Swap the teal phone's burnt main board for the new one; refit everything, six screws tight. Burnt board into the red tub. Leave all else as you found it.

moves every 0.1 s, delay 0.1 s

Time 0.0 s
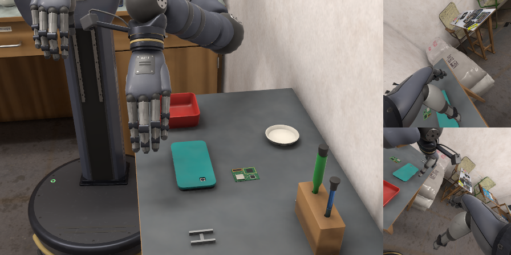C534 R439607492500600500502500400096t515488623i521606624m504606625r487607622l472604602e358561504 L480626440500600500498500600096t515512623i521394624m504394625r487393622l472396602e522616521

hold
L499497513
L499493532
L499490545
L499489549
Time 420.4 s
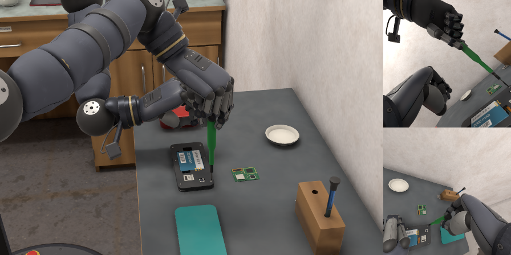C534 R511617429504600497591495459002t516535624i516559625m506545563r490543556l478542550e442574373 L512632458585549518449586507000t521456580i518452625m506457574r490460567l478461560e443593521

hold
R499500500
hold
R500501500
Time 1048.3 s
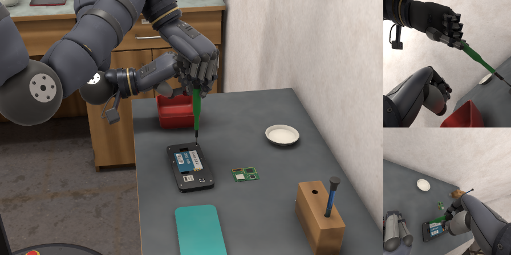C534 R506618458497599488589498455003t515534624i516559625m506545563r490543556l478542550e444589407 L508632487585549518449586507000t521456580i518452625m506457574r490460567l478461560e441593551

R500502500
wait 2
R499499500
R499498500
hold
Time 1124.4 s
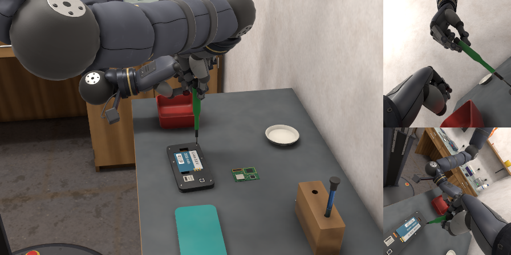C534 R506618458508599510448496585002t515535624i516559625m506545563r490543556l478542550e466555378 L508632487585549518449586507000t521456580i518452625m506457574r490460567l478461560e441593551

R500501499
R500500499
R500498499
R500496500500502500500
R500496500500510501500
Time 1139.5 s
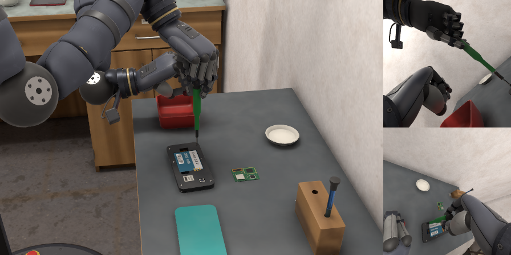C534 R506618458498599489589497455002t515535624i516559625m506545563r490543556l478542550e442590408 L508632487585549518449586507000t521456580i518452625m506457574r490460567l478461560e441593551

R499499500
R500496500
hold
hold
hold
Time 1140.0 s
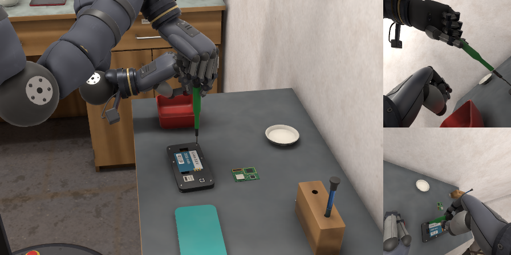C534 R506617458498599489589497455003t515534624i516559625m506545563r490543556l478542550e443590408 L508632487585549518449586507000t521456580i518452625m506457574r490460567l478461560e441593551

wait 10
R499501500
R499502501
R499502501
R500502500
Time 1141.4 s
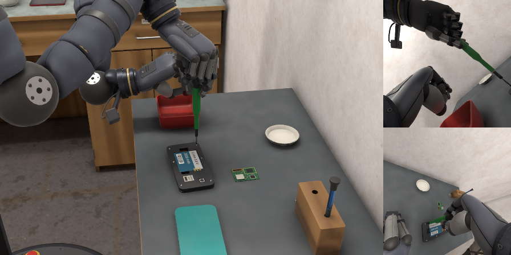C534 R505617458498599489589497455003t515534624i516559625m506545563r490543556l478542550e442590408 L508632487585549518449586507000t521456580i518452625m506457574r490460567l478461560e441593551

R500502500
hold
hold
R500502499
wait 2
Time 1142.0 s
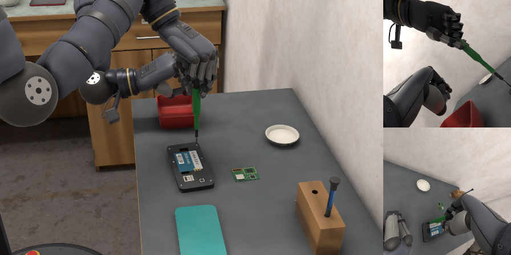C534 R505618458498599489589497455002t515535624i516559625m506545563r490543556l478542550e442590408 L508632487585549518449586507000t521456580i518452625m506457574r490460567l478461560e441593551

R499502500500499500500
R499502500500494500500
R499502499500487500500
R499502499500478501500
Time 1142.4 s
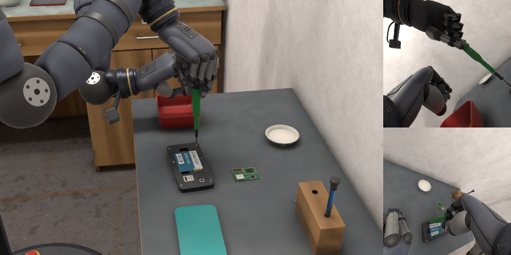C534 R505618458499599489593497463002t515535624i516559625m506545563r490543556l478542550e442590405 L508632487585549518449586507000t521456580i518452625m506457574r490460567l478461560e441593551

R499502499500472501500e500491467
R500502499500469500500
R500502499500470500500
R499502499500475500500
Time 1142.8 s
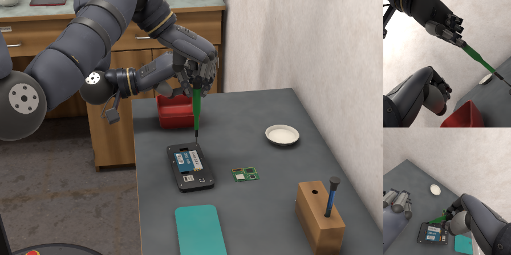C534 R505618458503599488600497500002t515535624i516559625m506545563r490543556l478542550e442587395 L508632487585549518449586507000t521456580i518452625m506457574r490460567l478461560e441593550

R499502500500482500500
R500502500501490500500
R500502500
R500502500500499501500
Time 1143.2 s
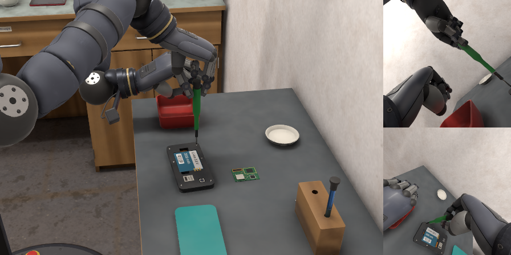C534 R505618458506599490598496521002t515535624i516559625m506545563r490543556l478542550e441584387 L508632487585549518449586507000t521456580i518452625m506457574r490460567l478461560e441593550

hold
hold
R500502499500494500500t503518493
R499502499500486500500
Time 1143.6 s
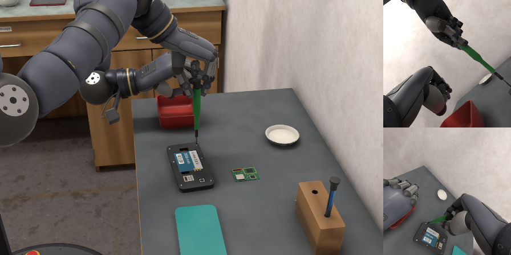C534 R505618458506599490597497525002t515535624i516559625m506545563r490543556l478542550e442583386 L508632487585549518449586507000t521456580i518452625m506457574r490460567l478461560e441593550

R499502499500478500500
R500502499500472500500e507481474
R500502499500469501500
R500502499500470501500
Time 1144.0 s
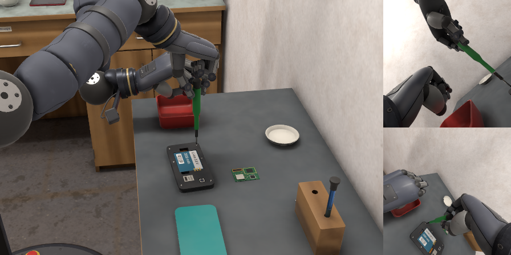C534 R505618458509599492584497554002t516535624i516559625m506545563r490543556l478542550e443579379 L508632487585549518449586507000t521456580i518452625m506457574r490460567l478461560e441593551

R500502499500475500500
R500502499500482500500
R500502500501490500500
R500502499
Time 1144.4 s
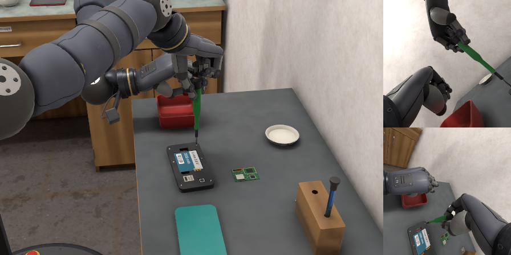C534 R506618458511599495562497578002t516535624i516559625m506545563r490543556l478542550e447570371 L508632487585549518449586507000t521456580i518452625m506457574r490460567l478461560e441593551

hold
hold
R500502500499494501500
R500502500499486501500
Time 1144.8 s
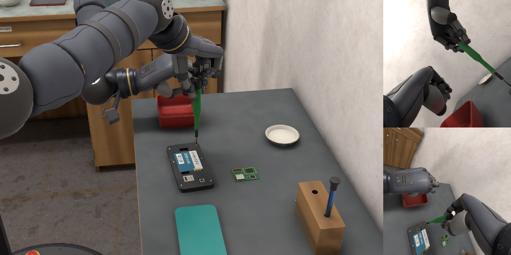C534 R506618458511599496559497580002t516535624i516559625m506545563r490543556l478542550e447570371 L508632487585549518449586507000t521456580i518452625m506457574r490460567l478461560e441593551

R500502499500478500500
R500502499500472500500
R501502499500469500500
R501502499500470501500
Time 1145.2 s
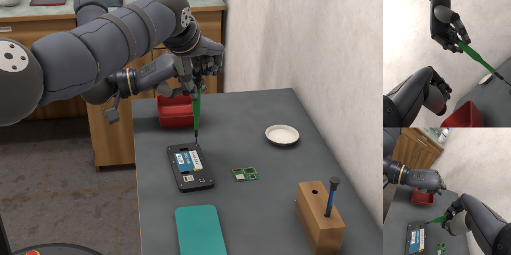C534 R506618458512599500526497597002t516535624i516559625m506545563r490543556l478542550e453562368 L508632487585549518449586507000t521456580i518452625m506457574r490460567l478461560e441593551

R500502500500475501500
R500501500500482500500
R500501500500490500500
hold
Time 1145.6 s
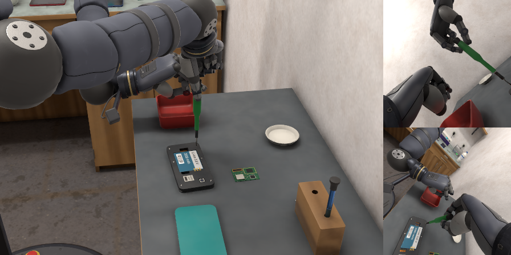C534 R506618458512599503500497600002t516535624i516559625m506545563r490543556l478542550e456560370 L508632487585549518449586507000t521456580i518452625m506457574r490460567l478461560e441593551

hold
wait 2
R499500500
R499499500
R500498500
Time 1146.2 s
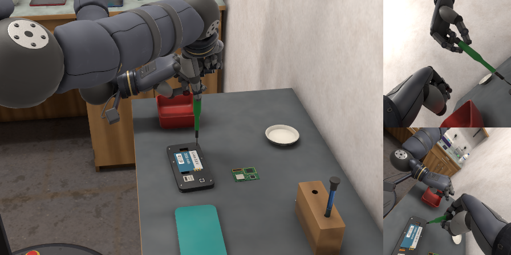C534 R506618458511599503498497600002t516535624i516559625m506545563r490543556l478542550e457559370 L508632487585549518449586507000t521456580i518452625m506457574r490460567l478461560e441593551

hold
hold
hold
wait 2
R500499500
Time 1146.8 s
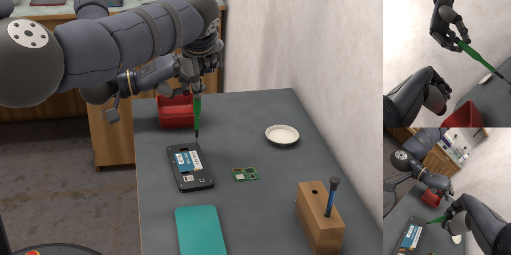C534 R506617458511599503498497600002t516535624i516559625m506545563r490543556l478542550e457559370 L508632487585549518449586507000t521456580i518452625m506457574r490460567l478461560e441593551

hold
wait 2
R499499500
R499498500500502500500
R499499500500511500500
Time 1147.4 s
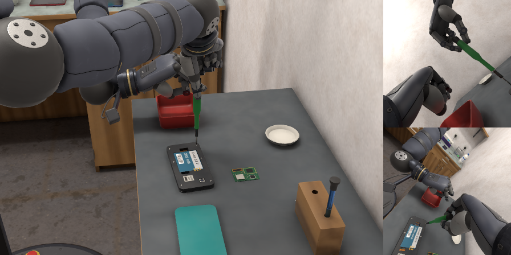C534 R506617458511599503498497600002t516535624i516559625m506545563r490543556l478542550e457559370 L508632487585549518449586507000t521456580i518452625m506457574r490460567l478461560e441593551

R499500500500522500500
R498500500500533500500e484513495
R499499501500539500500t501518494
R499499501500544500500
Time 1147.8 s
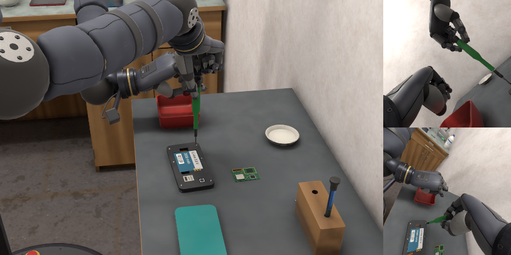C534 R505617458511599498542498591002t516535624i516559625m506545563r490543556l478542550e451564368 L508632486585549518449586507000t521456580i518452625m506457574r490460567l478461560e441593551

R501499502500549499500
R501499502500553499500
R501499502500555499500
R501500501499556500500
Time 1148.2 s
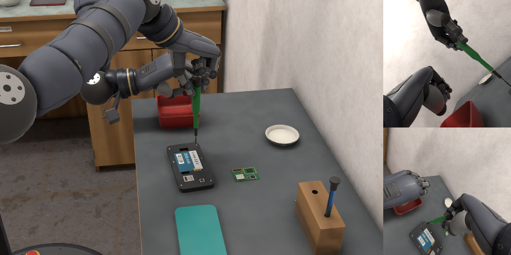C534 R505617458508599492588497547003t515534624i516559625m506545563r490543556l478542550e445575376 L508632487585549518449586507000t521456580i518452625m506457574r490460567l478461560e441593551

R501500501499556500500
R500500501499552500500
R499500501499541500500
R499501501499528500500
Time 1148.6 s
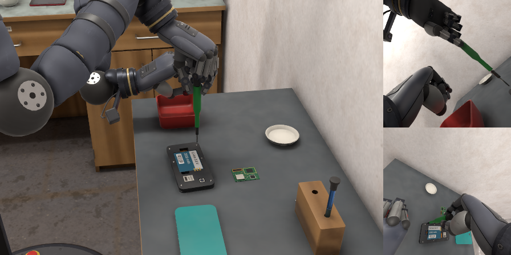C534 R505616458500599489594497466003t515534624i516559625m506545563r490543556l478542550e443589403 L508632487585549518449586507000t521456580i518452625m506457574r490460567l478461560e441593551

R500501500499514501500
hold
R500500499
R499501500
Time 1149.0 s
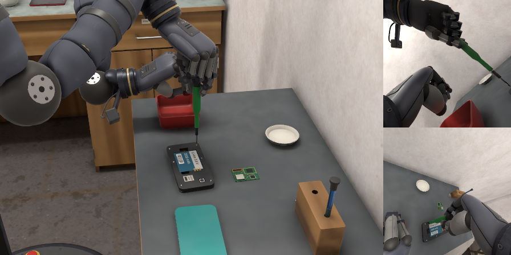C534 R505617458497599489589497455003t515534624i516559625m506545563r490543556l478542550e443590408 L508632487585549518449586507000t521456580i518452625m506457574r490460567l478461560e441593551

hold
hold
hold
hold
R501500500
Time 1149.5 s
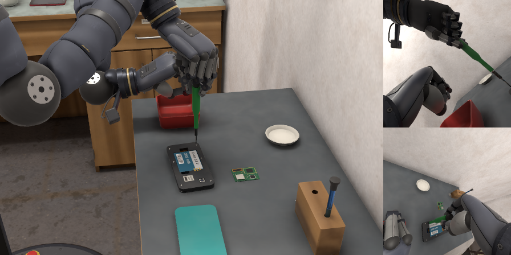C534 R505617458497599489589497455003t515534624i516559625m506545563r490543556l478542550e443590408 L508632487585549518449586507000t521456580i518452625m506457574r490460567l478461560e441593551

R501501500
R500502500
R500502500e501498497
R500502499
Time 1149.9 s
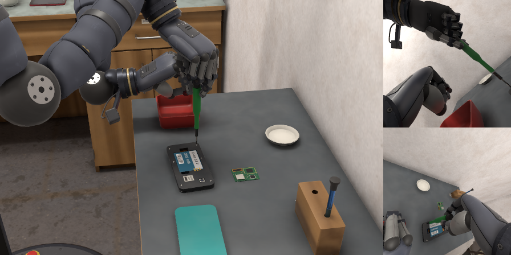C534 R505618458497599489589497455003t515534624i516559625m506545563r490543556l478542550e443590408 L508632487585549518449586507000t521456580i518452625m506457574r490460567l478461560e441593551

hold
hold
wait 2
R500500500
R500499500
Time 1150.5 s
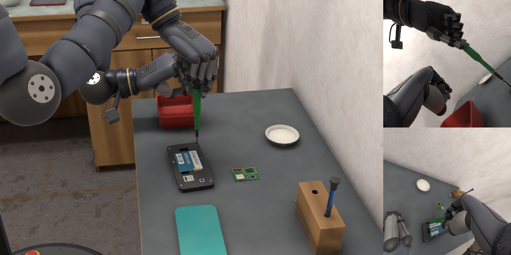C534 R506618458497599489589497455002t515534624i516559625m506545563r490543556l478542550e444589407 L508632487585549518449586507000t521456580i518452625m506457574r490460567l478461560e441593551

R500498500
hold
hold
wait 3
R500501500
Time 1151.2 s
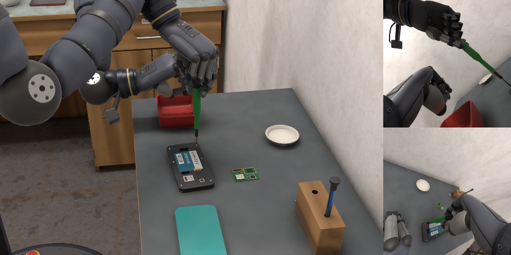C534 R506617458497599489589497455003t515534624i516559625m506545563r490543556l478542550e444589407 L508632487585549518449586507000t521456580i518452625m506457574r490460567l478461560e441593551

R500502500
R500502500
hold
hold
R500502500
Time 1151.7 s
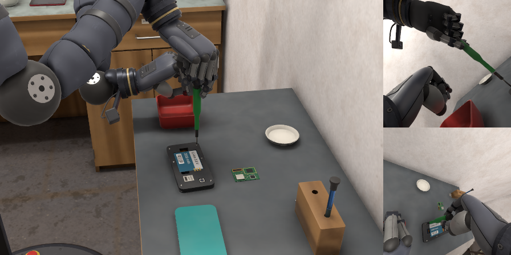C534 R506618458498599489589497455002t515535624i516559625m506545563r490543556l478542550e444589407 L508632487585549518449586507000t521456580i518452625m506457574r490460567l478461560e441593551

hold
R499502500
R499502500500499500500
R499502499500492500500
R498503499500484500500
R499502499500474500500
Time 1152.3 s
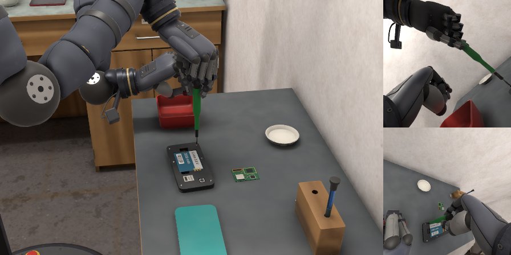C534 R506618458498599489591497459002t515535624i516559625m506545563r490543556l478542550e443589406 L508632487585549518449586507000t521456580i518452625m506457574r490460567l478461560e441593551

R499502499500468500500
R499503498500471500500e500489465
R499502499500478500500
R500502499500488501500
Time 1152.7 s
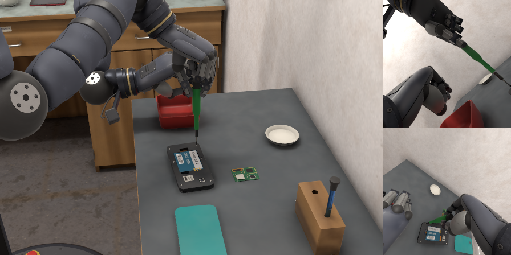C534 R505618458504599489600496502002t515535624i516559625m506545563r490543556l478542550e443585390 L508632486585549518449586507000t521456580i518452625m506457574r490460567l478461560e441593551

hold
hold
hold
R500502500500492500500
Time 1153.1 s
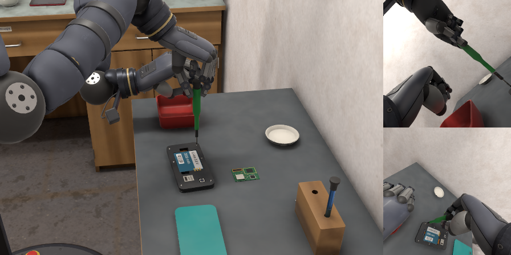C534 R505618458504599489600497508002t515535624i516559625m506545563r490543556l478542550e443585389 L508632487585549518449586507000t521456580i518452625m506457574r490460567l478461560e441593551

R500502500500483500500
R500503499500473500500
R499503499500468500500
R499502498500471500500
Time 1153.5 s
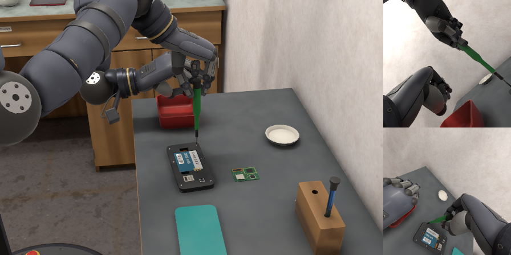C534 R506618458508599490593497537002t515535624i516559625m506545563r490543556l478542550e443579380 L508632487585549518449586507000t521456580i518452625m506457574r490460567l478461560e441593551

R500502498500478501500
R500502499501488501500t503518493
R500502500
R500502500500499500500
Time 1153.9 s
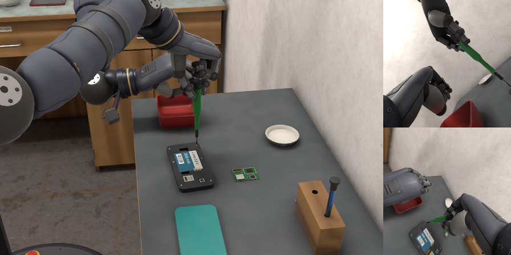C534 R506618458509599493581497559002t515535624i516559625m506545563r490543556l478542550e444575375 L508632487585549518449586507000t521456580i518452625m506457574r490460567l478461560e441593551

hold
R500502500500499500500
R500502499500492500500e504492493
R499502499500484501500
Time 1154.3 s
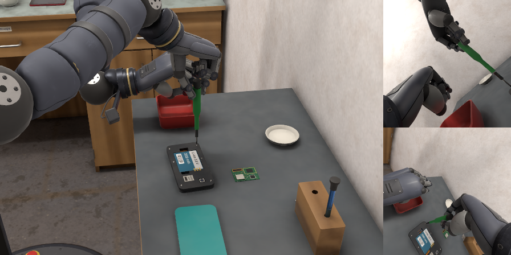C534 R506618458510599493580496560002t516535624i516559625m506545563r490543556l478542550e444575375 L508632487585549518449586507000t521456580i518452625m506457574r490460567l478461560e441593551

R500503499499474501500
R500503499500468501500
R500502498500471500500
R500502498500478500500
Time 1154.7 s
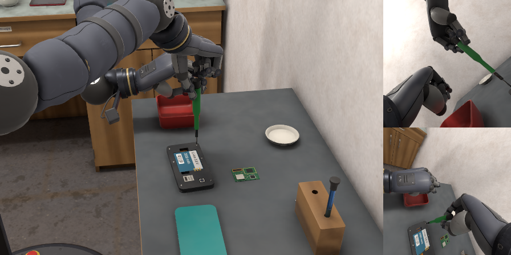C534 R505618458511599496555497584002t516535624i516559625m506545563r490543556l478542550e449567370 L508632487585549518449586507000t521456580i518452625m506457574r490460567l478461560e441593551

R500502499500488500500
hold
hold
hold
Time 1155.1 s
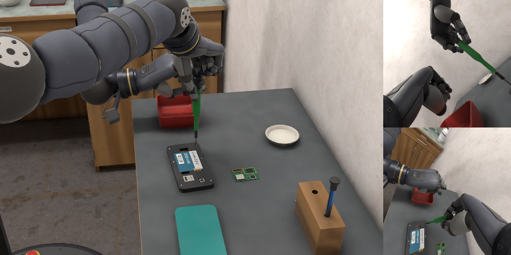C534 R506618458512599498537497593002t516535624i516559625m506545563r490543556l478542550e452563368 L508632487585549518449586507000t521456580i518452625m506457574r490460567l478461560e441593551

hold
hold
R500500500
R500499500
R500498500
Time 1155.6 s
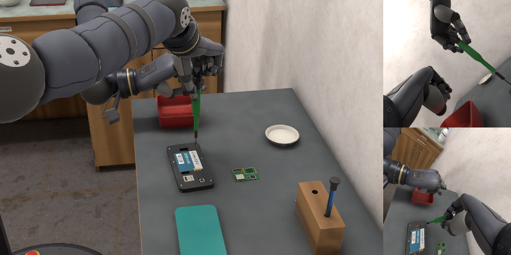C534 R505618458512599498537497593002t516535624i516559625m506545563r490543556l478542550e452563368 L508632487585549518449586507000t521456580i518452625m506457574r490460567l478461560e441593551

hold
hold
hold
R500499500
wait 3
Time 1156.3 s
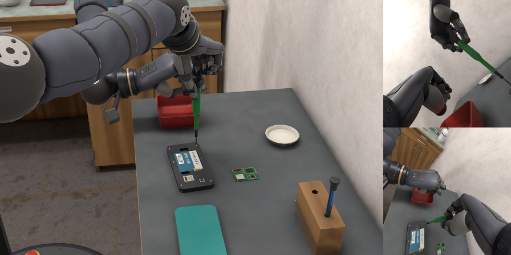C534 R506617458512599498537497593002t516535624i516559625m506545563r490543556l478542550e452562368 L508632487585549518449586507000t521456580i518452625m506457574r490460567l478461560e441593551

R500497500500515501500t502520493i504480492 L498500489500498500500
R500494500500530500500 L496500478500495500500
R500493497500537499500 L495500472500494500500
R501493493500538499500t502521492i501479491 L495499474500495500500e500503469
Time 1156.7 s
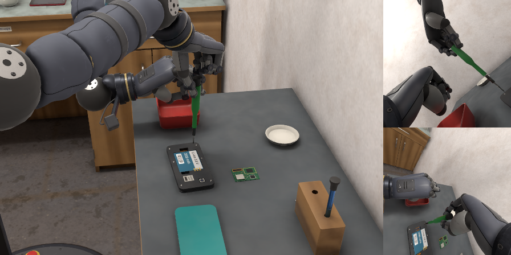C534 R506616458511599495561497579002t516535624i519559625m506545563r490543556l478542550e449566369 L507632481584549522449586504000t521456580i518452625m506457574r490460567l478461560e440595545

R502496490500538499500 L497499484
R504499489500537500500
R504500488500537500500
R504500487499538500500t505521493e498517523
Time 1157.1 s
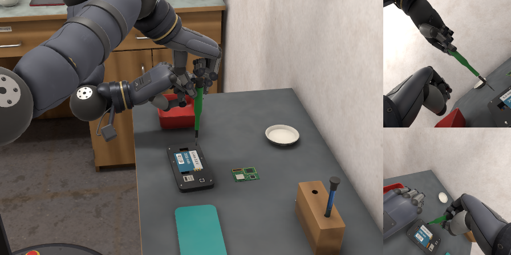C534 R507614452506599491596497529002t514535624i517559625m506545563r490543556l478542550e444578378 L506632475584549525449586503000t521456580i518452625m506457574r490460567l478461560e440596537

R503501488499538499500
R503503489499538499500
R502504494500537500500
R501505499500535500500
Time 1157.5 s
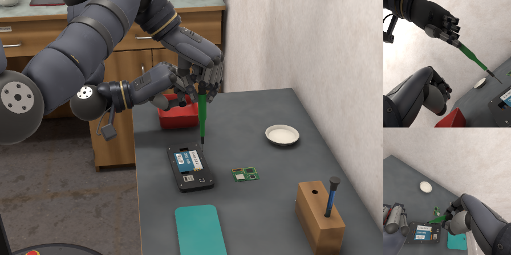C534 R508615447502599489598496480002t516535624i517559625m506545563r490543556l478542550e444583386 L506632475584549524449586503000t521456580i518452625m506457574r490460567l478461560e440596537

R500503501499522500500e505506524
hold
R500500499499501500500
hold
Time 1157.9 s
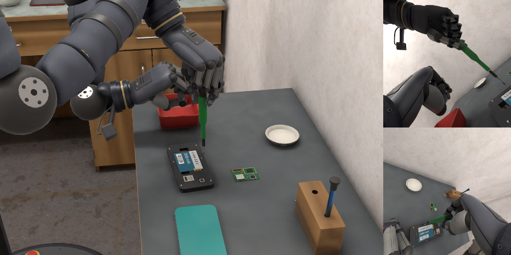C534 R508616447499599488589496455002t516535624i517559625m506545563r490543556l478542550e445586396 L506632476584549524449586503000t521456580i518452625m506457574r490460567l478461560e440596537

hold
hold
Rt504521491i502480492
R500500501
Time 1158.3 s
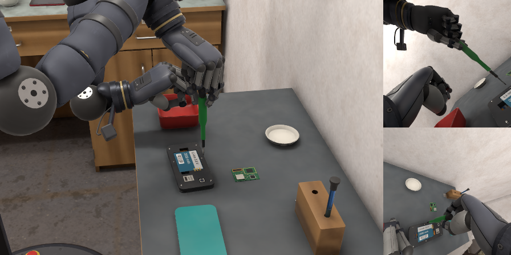C534 R508616447499599488589496455002t516535624i517559625m506545563r490543556l478542550e445586396 L506632475584549524449586503000t521456580i518452625m506457574r490460567l478461560e440596537

hold
hold
hold
Rt501520493
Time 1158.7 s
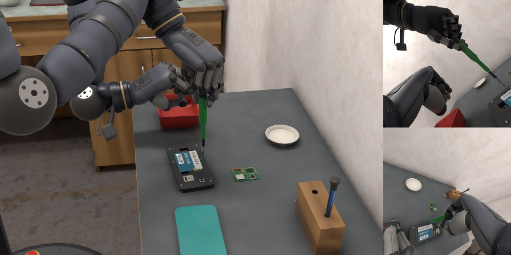C534 R508616447499599488589496456002t518536624i515560625m506545563r490543556l478542550e445586396 L506632475584549524449586503000t521456580i518452625m506457574r490460567l478461560e440596537

hold
hold
hold
hold
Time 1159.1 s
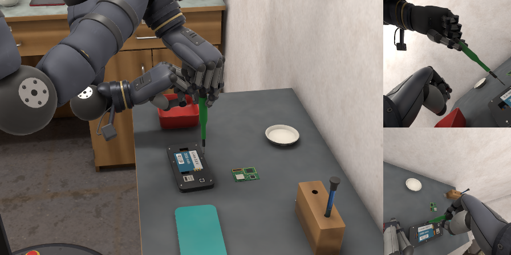C534 R508616447499599488589496456002t518535624i516560625m506545563r490543556l478542550e445586396 L506632475584549524449586503000t521456580i518452625m506457574r490460567l478461560e440596537

hold
Rt500520492i504479491
hold
hold
hold
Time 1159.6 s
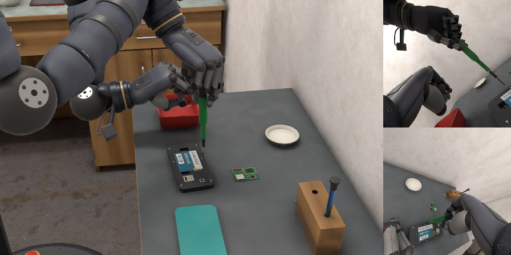C534 R508616447499599488589496456002t517535624i516560625m506545563r490543556l478542550e445586396 L506632475584549524449586503000t521456580i518452625m506457574r490460567l478461560e440596537

hold
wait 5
Rt499520492i504478491
hold
hold
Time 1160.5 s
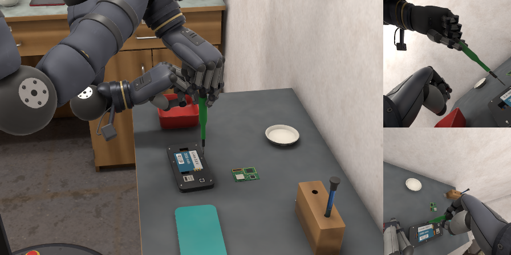C534 R508616447499599488589496456002t517535624i517560625m506545563r490543556l478542550e445586396 L506632475584549524449586503000t521456580i518452625m506457574r490460567l478461560e440596537

Rt504519493
Rt508519493
hold
Rt511519493
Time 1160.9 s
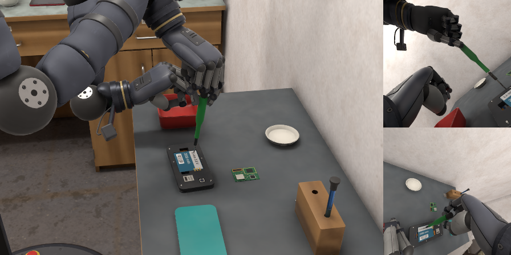C534 R508616447499599488589496456000t511537623i523558625m506545563r490543556l478542550e445586396 L506632475584549524449586503000t521456580i518452625m506457574r490460567l478461560e440596537

hold
Rt511520492i497479490
hold
hold
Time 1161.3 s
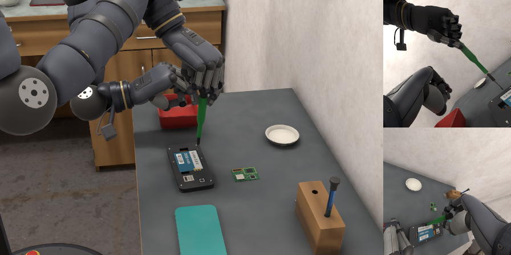C534 R508616447499599488589496456002t515535624i520558625m506545563r490543556l478542550e445586396 L506632475584549524449586503000t521456580i518452625m506457574r490460567l478461560e440596537

Ri501481492
hold
hold
hold
